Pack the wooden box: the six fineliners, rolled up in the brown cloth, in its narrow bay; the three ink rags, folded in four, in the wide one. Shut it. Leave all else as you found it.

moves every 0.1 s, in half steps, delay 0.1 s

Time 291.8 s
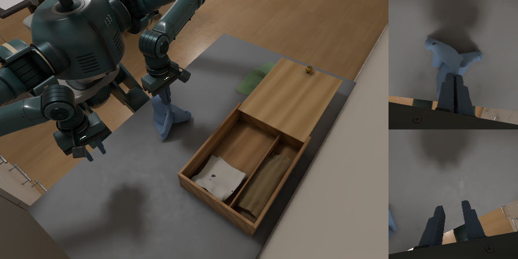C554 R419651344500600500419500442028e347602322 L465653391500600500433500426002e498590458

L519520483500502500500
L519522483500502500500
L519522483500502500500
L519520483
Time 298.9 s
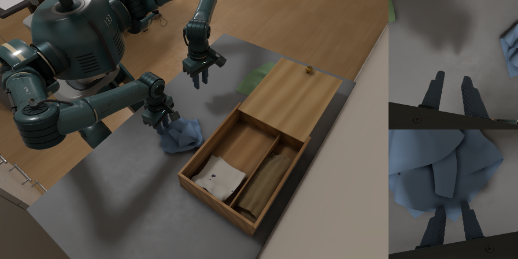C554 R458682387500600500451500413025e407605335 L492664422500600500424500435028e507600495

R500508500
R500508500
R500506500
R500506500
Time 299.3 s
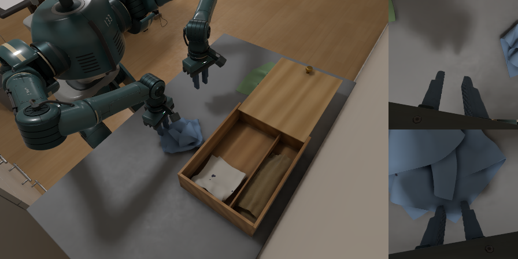C554 R458684387500600500451500413025e407606335 L492664422500600500424500435028e507600495

R499508498
L500500500
hold
hold
R499506498
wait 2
R500506500498500501490
R500506500498500501490
R499506498500500500490
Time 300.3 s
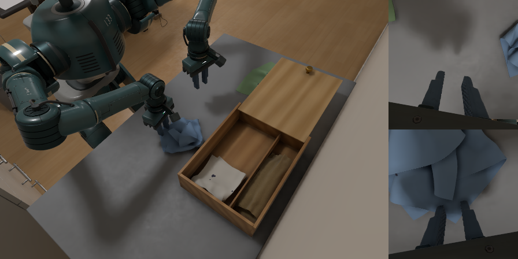C554 R458684387501600500451500413021e407606335 L492664423500600500424500435028e507600495

R497506499501500502492
R497506499499500503493
hold
R497506499500500500495
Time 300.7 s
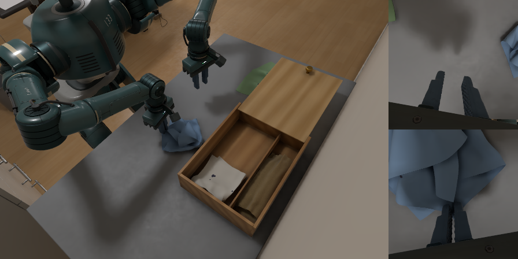C554 R458684387501600500451500413006e407606335 L492664423500600500424500435028e507600495

hold
hold
R499508498
hold
hold
R497506499
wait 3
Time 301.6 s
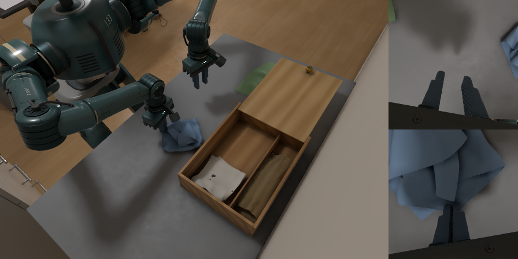C554 R458684387501600500451501413002e407606335 L492664423500600500424500435028e507600495

hold
hold
R499508498
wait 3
R497498497499498503500
R491494495499494503500
R488486492499490503500
R484482489501488502500
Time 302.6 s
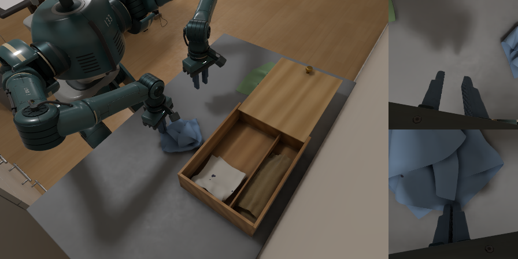C554 R457683386500600500453500412002e407606334 L492664423500600500424500435028e507600495

R481486487501488502500
R479492483500488500500
R479494483500488500500
R477496484500488500500
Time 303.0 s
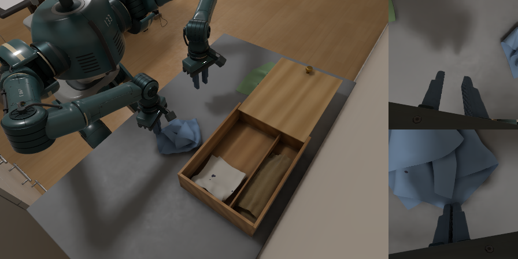C554 R453680383500600500461500408002e402604332 L492664423500600500424500435028e507600495

R477496484500488500500
R479498483500488500500
R479498483501488502500
R479496483499488503500
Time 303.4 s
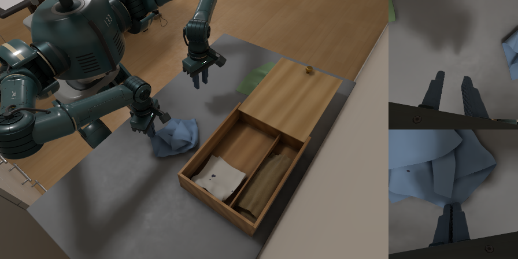C554 R449679379499600500470500405002e397604329 L492664423500600500424500435028e507600495

R479496483500488500500
R479498483500488500500
R481498482500488500500
R483498481500488500500
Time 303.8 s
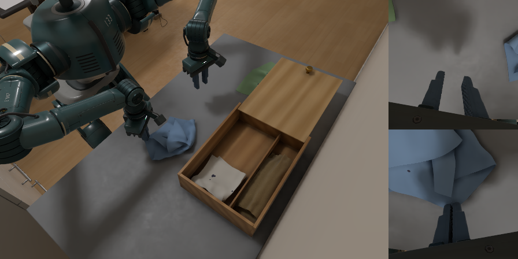C554 R444679376499600500478500402002e391604326 L492664422500600500424500435028e507600495

R483500481500488500500
R483500481500488500500
R484500479500488500500
R486500478500488500500
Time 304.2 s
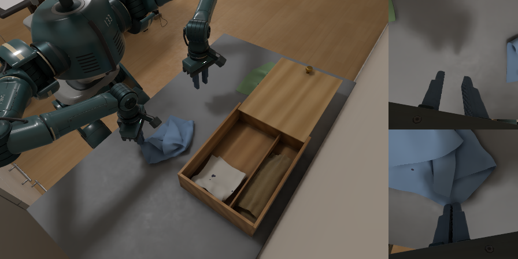C554 R441678371499600500487500401002e386605324 L492664423500600500424500435028e507600495

R485502480500488500500e475496493
R485502480500488500500
R485500480500488500500
R485500480500488500500
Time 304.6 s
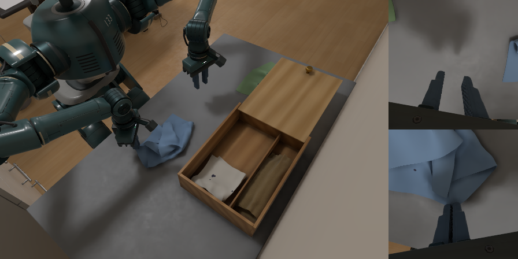C554 R437679367499600500496500400002e380605322 L492664423500600500424500435028e507600495

R486500482500490500500
R489500485500492500500
R493500488500494500500
R494502492500496500500
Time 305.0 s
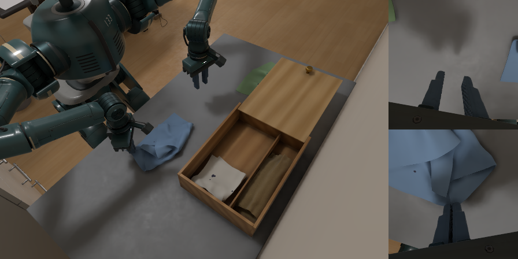C554 R435679363500600500503500400002e375605321 L492664423500600500424500435028e507600495

hold
R497500499500498500500
hold
hold
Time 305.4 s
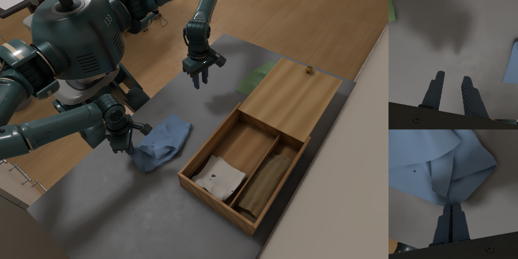C554 R434679362499600500505500400002e373606321 L492664423500600500424500435028e507600495

L493502494500504500497
L486504489500508500500
L479508481500514500500
L472510475500518500500
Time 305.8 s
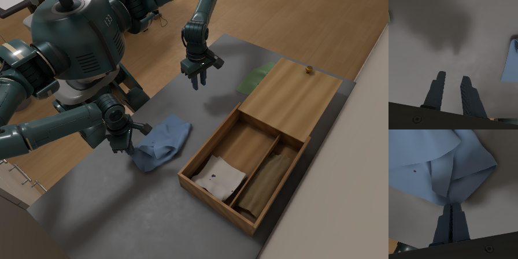C554 R434679362500600500505500400002e373606321 L490665421500600500421500438025e507600494

L468510473500520500500
L468510473500522500500
L469510474500520500500
L469510474499520503500
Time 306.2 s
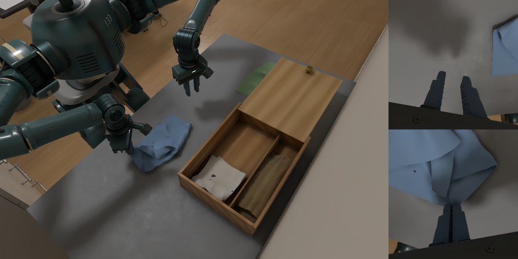C554 R434679362500600500505500400002e373606321 L483667415500600500413501451025e507600486

L471510474499520503500
L471510474500520500500
L468510473500520500500
L468512473500520500500
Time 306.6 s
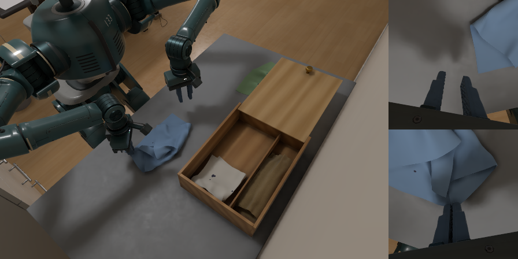C554 R434679362500600500505500400002e373606321 L477669409500600500406500465025e507601478

L469514474500520500500e493500459
L468518473498520501500e490500458
L468526473498520501500e493510459
L470532476500520500500
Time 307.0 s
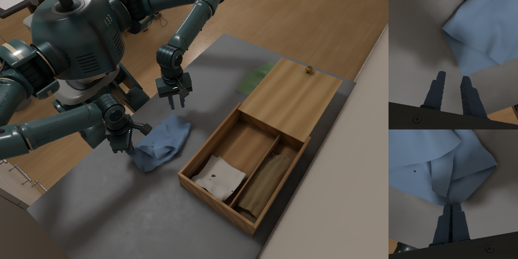C554 R434679362499600500505500400002e373606321 L470673403500600500402500479025e506601469

L474532481500516500500
L481530487500510500500
L490526493
L497520499500502500500
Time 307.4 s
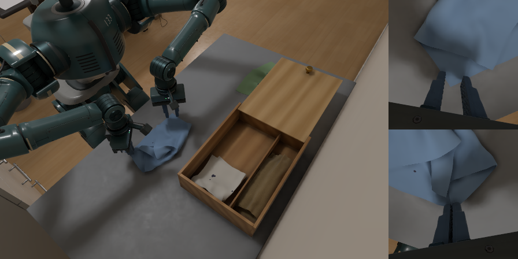C554 R434679362500600500505500400002e373606321 L465679400500600501401500489025e504605461

L500510500
hold
L500500500
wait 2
L500502500
L500504500
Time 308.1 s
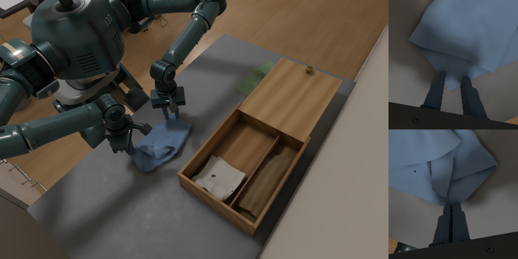C554 R434679362500600500505500400002e373606321 L465681400500600500401500490025e504607460

hold
L500502500
L500502500
L500504500
L500504500
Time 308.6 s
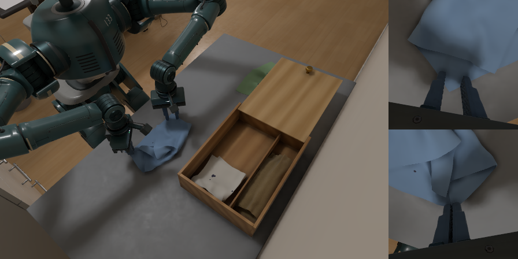C554 R434679362500600500505500400002e373606321 L465682400500600500401500490025e504607460

L500504500
L500504500
L500506500
L500508500
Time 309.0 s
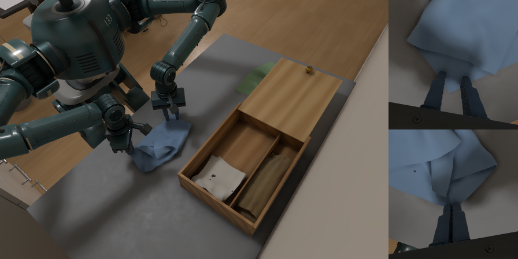C554 R434679362500600500505500400002e373606321 L465683400500600500401500490025e504607460

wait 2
L501506502500500500490
L501506502500500500490
L500506500500500500490
L500506500500500500492
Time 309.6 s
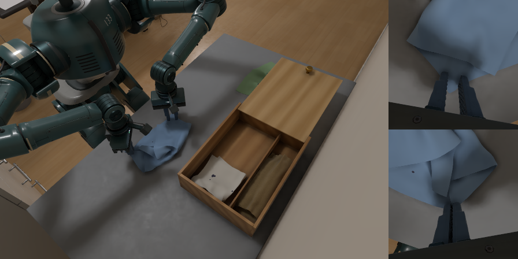C554 R434679362500600500505500400002e373606321 L465683400500600500401500490015e504607460

L500506500500500500494
hold
L501506502500500500495
hold
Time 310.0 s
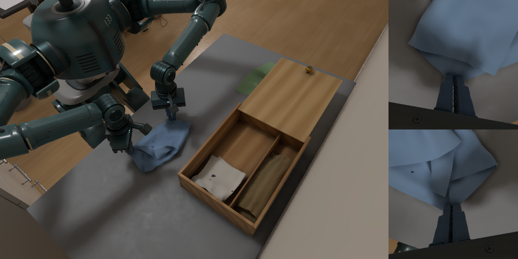C554 R434679362500600500505500400002e373606321 L465683399500600500401500490004e504607460

hold
hold
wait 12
L500492500
L501486502
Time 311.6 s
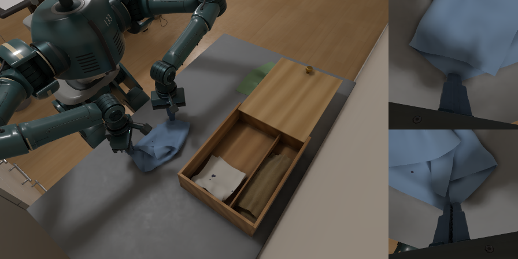C554 R434679362500600500505500400002e373606321 L465683400500600499401500490000e504607460

hold
hold
L500498500
hold
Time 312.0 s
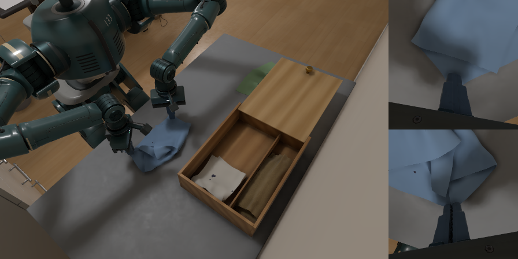C554 R434679362499600500505500400002e373606321 L465681400500600500401500490000e504607461

hold
hold
L499496498500500500530
L499494494
L501492493
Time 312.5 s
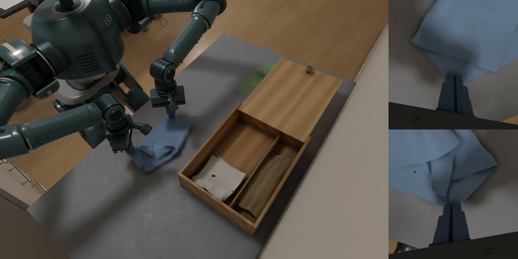C554 R434679362500600500505500400002e373606321 L465680400500600500401500490005e504606461

L501492493
L501494497
hold
L500500500
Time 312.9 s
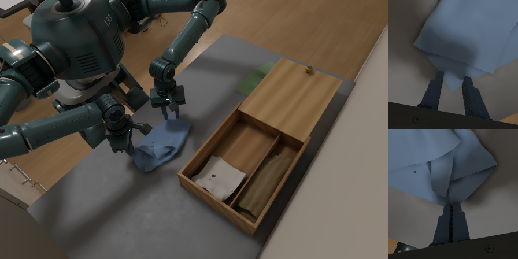C554 R434679362500600500505500400002e373606321 L465679398500600500401500490030e504606460

hold
L499502498
L498512495500498500500
L496522491
L497518493500498500500
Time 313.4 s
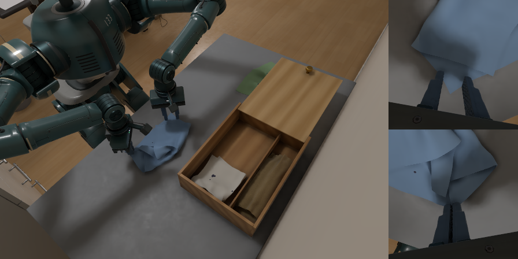C554 R434679362500600500505500400002e373606321 L464681398500600500401500489030e504606459

L498506496
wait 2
L500502500
L500504500
L500506500
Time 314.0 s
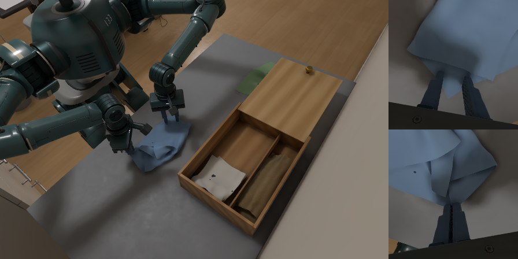C554 R434679362500600500505500400002e373606321 L464682397500600500401500489030e503608458

L500506500
L500506500
hold
L500506500
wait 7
L501506502500500500492
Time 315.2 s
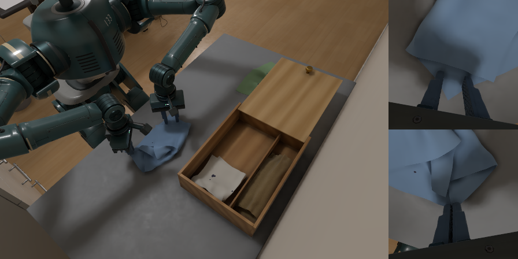C554 R434679362500600500505500400002e373606321 L464683397500600500401500489030e503608458

hold
hold
hold
hold
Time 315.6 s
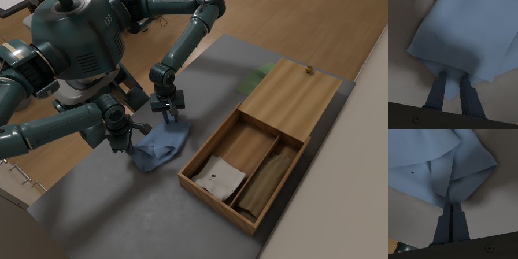C554 R434679362500600500505500400002e373606321 L464683397500600499401500489022e504608458

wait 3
L500506500502500499497
hold
hold
L501506502500500500497
hold
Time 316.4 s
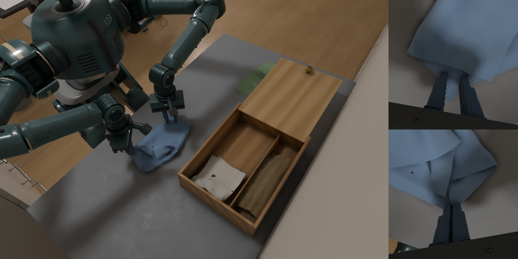C554 R434679362500600500505500400002e373606321 L464683397500600500401500489019e503608457

L501506502500500500497
hold
L501506502500500500497
hold
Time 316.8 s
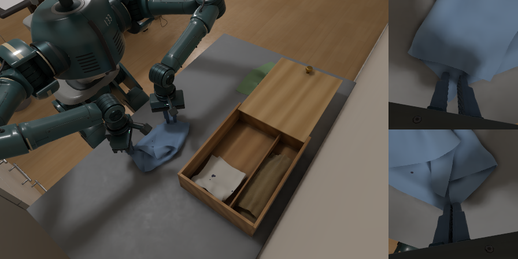C554 R434679362500600500505500400002e373606321 L464683397500600499401500489014e503608458

L501508502502500499497
hold
L503506501502500499497
hold
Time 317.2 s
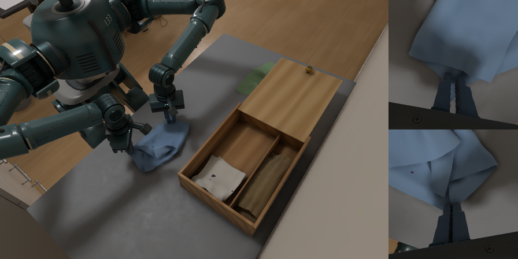C554 R434679362500600500505500400002e373606321 L464683397500600500401500488008e503608457

L502506504500500500497
hold
hold
L501508502
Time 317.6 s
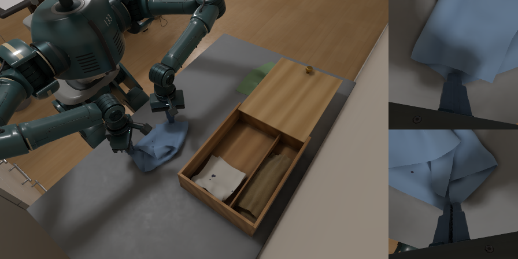C554 R434679362500600500505500400002e373606321 L464683397500600499401500488000e503608458

hold
L501506502
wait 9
L501494502
L501488502
hold
hold
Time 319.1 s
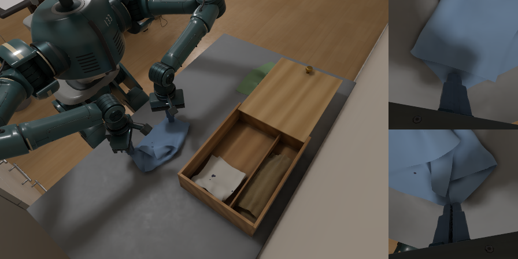C554 R434679362499600500505500400002e373606321 L464682397500600500401500488000e503607458

hold
L500498500500492500529
L501498502500484500500
L501496502500474500500
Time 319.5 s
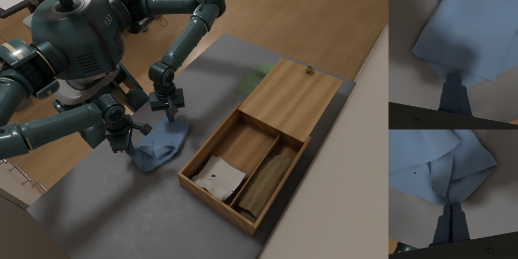C554 R434679362500600500505500400002e373606321 L464681397500600500401500486000e503607458

L499496503500466500500
L499494503500462500500
L499494503500462500500
L501496502500462500500
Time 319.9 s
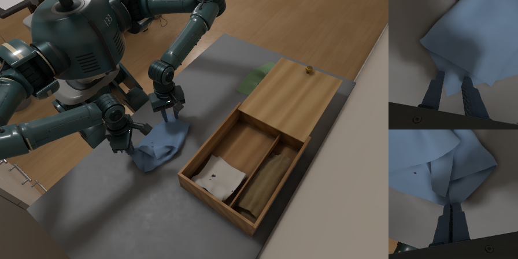C554 R434679362500600500505500400002e373606321 L464680398500600500407500464029e503606459

L501496502500464500500
L499496503500464500500
L497496503500464500500
L499496503500468500500
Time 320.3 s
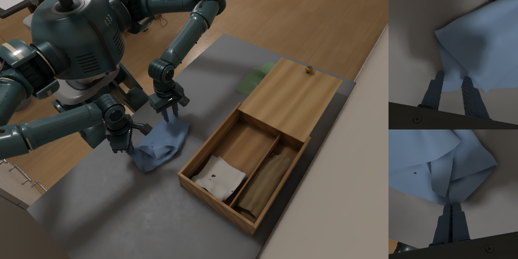C554 R434679362500600500505500400002e373606321 L464679398500600500421500439029e503605459

L499496503500472500500e498490501
L499498503502478499500
L501498502502486499500
L500498500500494500500
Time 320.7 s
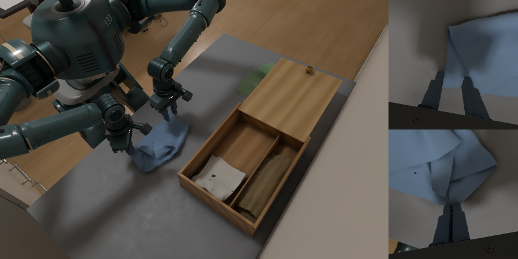C554 R434679362500600500505500400002e373606321 L464678399500600500436500424029e503604459

L500500500
hold
hold
L494506501500496500500
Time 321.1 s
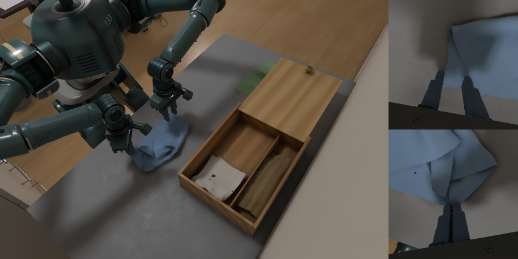C554 R434679362500600500505500400002e373606321 L464678399500600500438500422029e503604459

L487514501500492500500
L486518502500490500500
L486516502500492500500
L492510501
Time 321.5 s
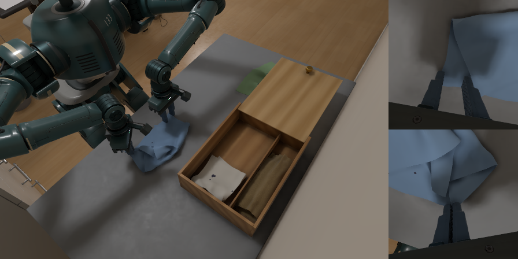C554 R434679362500600500505500400002e373606321 L461681399500600500442500418029e503605458

L498504501500498500500
L500500500
hold
hold
L500504500
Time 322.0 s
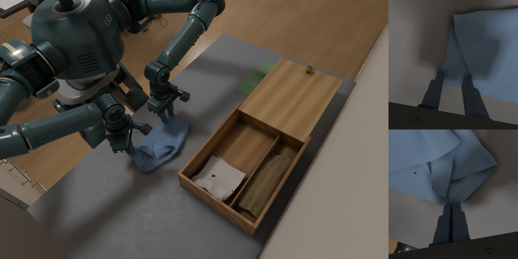C554 R434679362500600500505500400002e373606321 L461682399500600500443500418029e503605457

L500506500
L500508500
L500508500
L500508500
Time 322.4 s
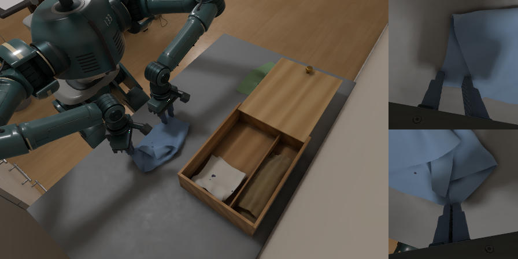C554 R434679362500600500505500400002e373606321 L461683399500600500443500418029e503606457

hold
hold
hold
L500506500
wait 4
L500506500500500500490
L500506500500500500490
L500506500500500500490
